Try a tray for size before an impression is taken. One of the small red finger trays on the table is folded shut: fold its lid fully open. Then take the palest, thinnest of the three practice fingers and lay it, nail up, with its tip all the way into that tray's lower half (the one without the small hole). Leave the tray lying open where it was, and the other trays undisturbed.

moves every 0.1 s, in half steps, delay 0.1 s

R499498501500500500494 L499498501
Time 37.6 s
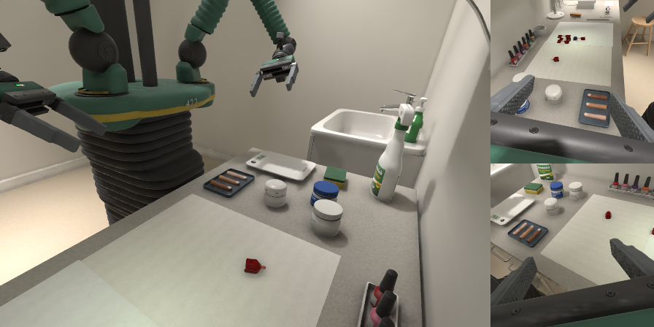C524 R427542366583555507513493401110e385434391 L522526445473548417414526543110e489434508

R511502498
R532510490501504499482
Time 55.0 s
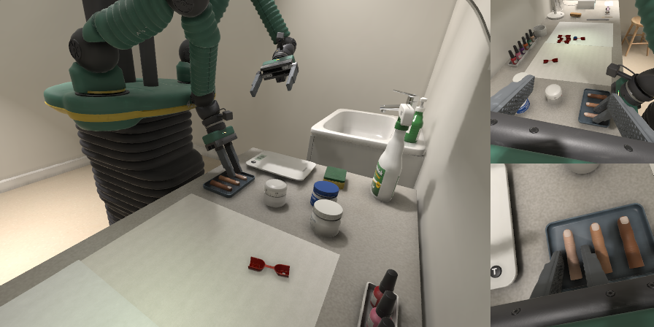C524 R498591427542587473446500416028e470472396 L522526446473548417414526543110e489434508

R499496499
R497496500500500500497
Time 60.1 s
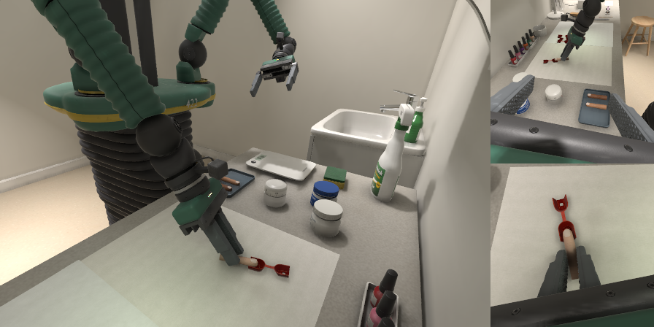C524 R501591338551585486473500404016e424467357 L522526445473548417414526543110e489434508

R506498500
R506498500
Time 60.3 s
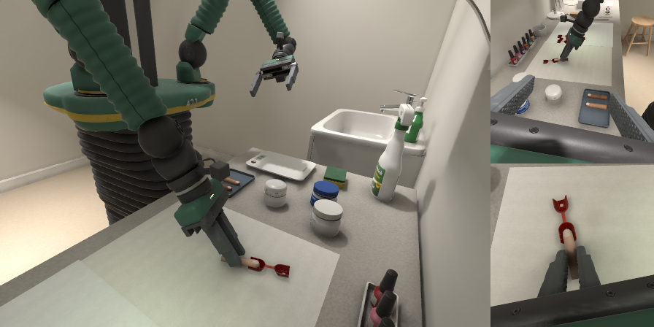C524 R501591338551585486473500404016e425468357 L522526445473548417414526543110e489434508

hold
hold
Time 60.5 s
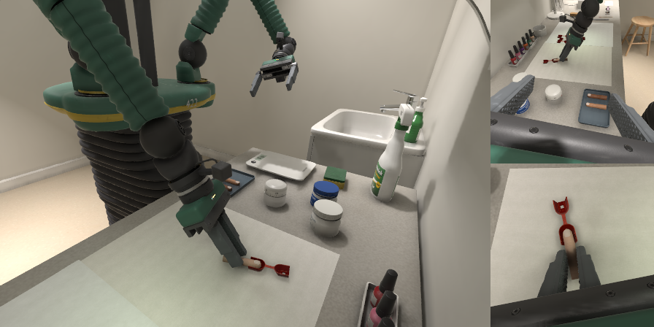C524 R502591338551585486473500404016e425468357 L522526445473548417414526543110e489434508

R499496501
hold
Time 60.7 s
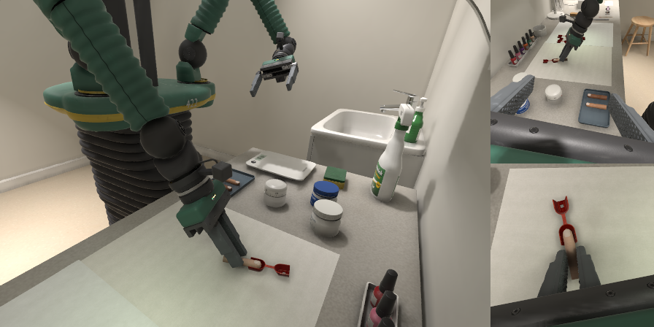C524 R502591338551585486473500404016e425468357 L522526445473548417414526543110e489434508

hold
R499496501500500500514
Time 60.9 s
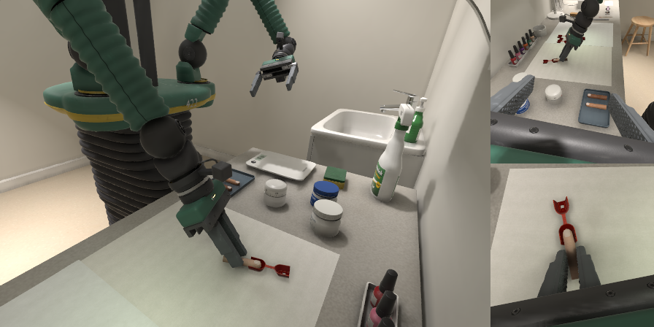C524 R502591338551585486473500404016e425468357 L522526445473548417414526543110e489434508

hold
hold
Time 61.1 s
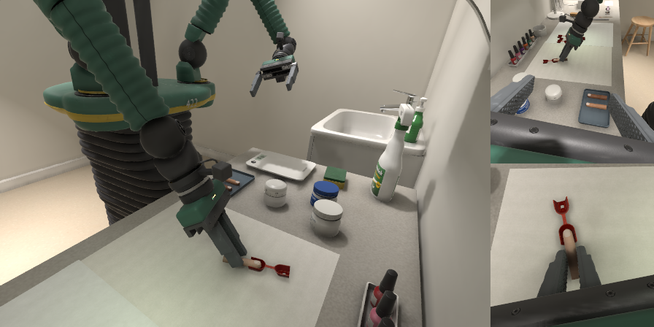C524 R502591338551585486473500404030e425468357 L522526445473548417414526543110e489434508

hold
R499494501
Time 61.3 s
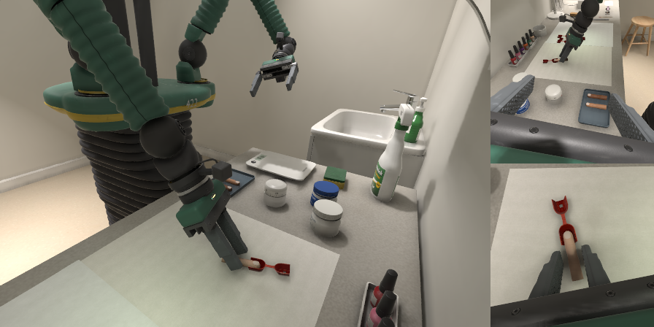C524 R502591338551585486473500404030e425468357 L522526445473548417414526543110e489434508

R497480503
R493462504500500500507
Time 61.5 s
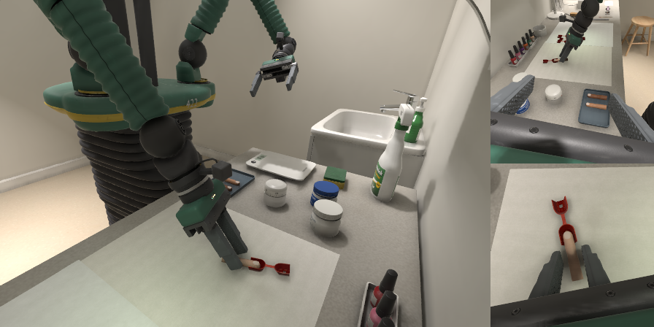C524 R502590338551585486473500404030e425466358 L522526445473548417414526543110e489434508

R484442506
R475430509500500500515
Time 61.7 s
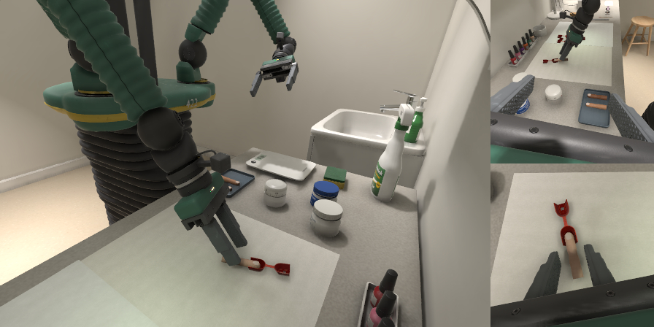C524 R500584338551585486473500404037e423461360 L522526445473548417414526543110e489434508

R467432511
R460440512500500500509
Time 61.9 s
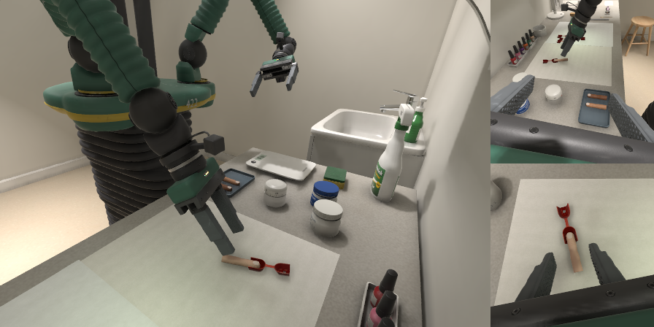C524 R497577339551585485473500404052e420455364 L522526445473548417414526543110e489434508

R463454509
R473466508
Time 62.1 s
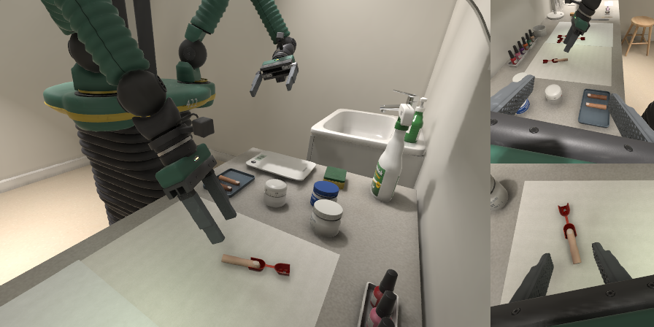C524 R493572340551585485473499404060e415450367 L522526446473548417414526543110e489434508

R486482505
hold
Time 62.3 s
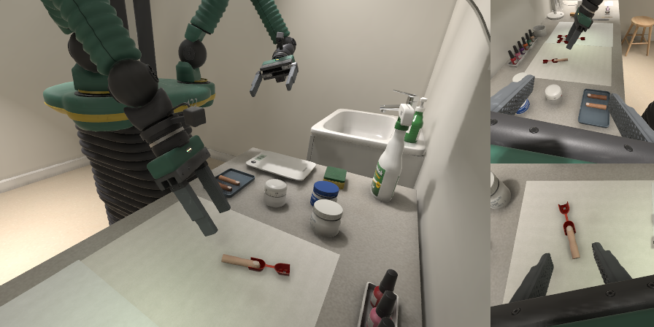C524 R491570341551585485473500404060e414449368 L522526446473548417414526543110e489434508

hold
hold
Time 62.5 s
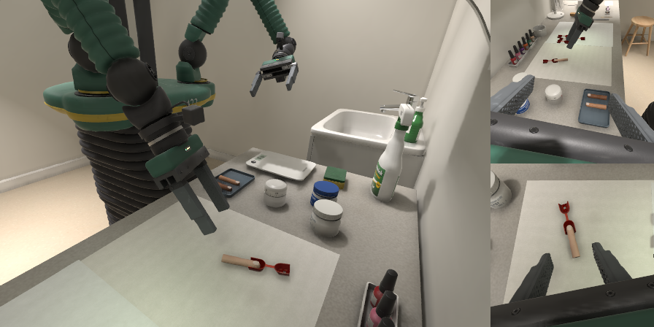C524 R491570340550585486473500404060e414449368 L522526445473548417414526543110e489434508

R499496501
hold
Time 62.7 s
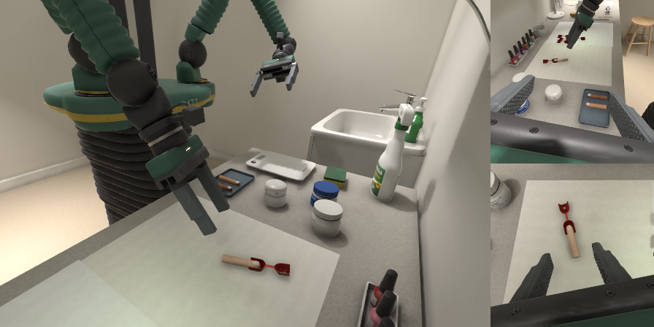C524 R491570340550585486473500404060e414449368 L522526445473548417414526543110e489434508

hold
hold
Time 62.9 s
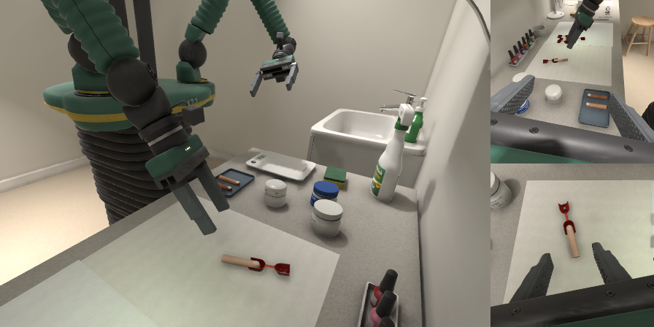C524 R491570340550585486473500404060e414449368 L522526445473548417414526543110e489434508

hold
hold
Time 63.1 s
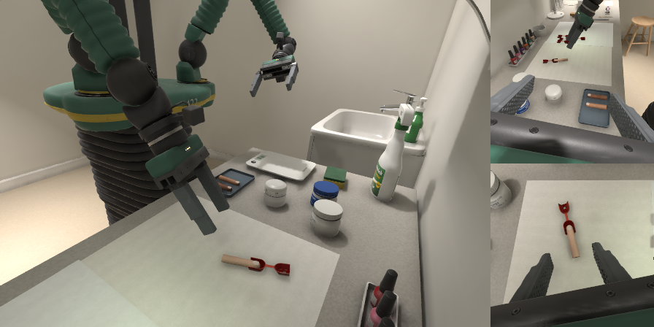C524 R491570340550585486473500404060e414449368 L522526445473548417414526543110e489434508

hold
hold
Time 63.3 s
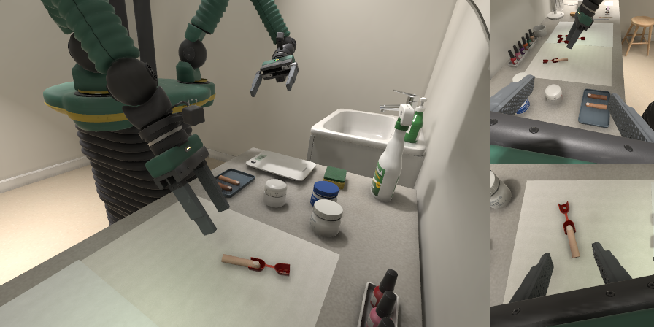C524 R491570340550585486473500404060e414449368 L522526445473548417414526543110e489434508

done
